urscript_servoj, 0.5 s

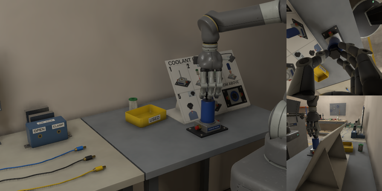R joints 84 43 87 104 -73 93 -153, 514 -198 170, 0 0 -100, -75 66 0, 34, tips 0 -27 176, 30 20 177, 0 31 179, -30 20 177. Torso joints 717. Camera -318 885 607, 72 -62 -31, -66 -75 -3
servoj([1.4636, 0.7575, 1.5173, 1.8127, -1.2655, 1.6238, -2.6638])
rq_move(197)
set_thumb([0.000, -0.027, 0.176])
set_index([0.030, 0.020, 0.177])
set_middle([0.000, 0.031, 0.179])
set_ring([-0.030, 0.020, 0.177])
set_torso([0.717])

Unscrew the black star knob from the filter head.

servoj([1.4611, 0.7511, 1.5121, 1.8141, -1.2579, 1.6158, -2.6079])
rq_move(168)
set_thumb([0.000, -0.038, 0.176])
set_index([0.030, 0.034, 0.178])
set_middle([0.000, 0.038, 0.179])
set_ring([-0.030, 0.034, 0.178])
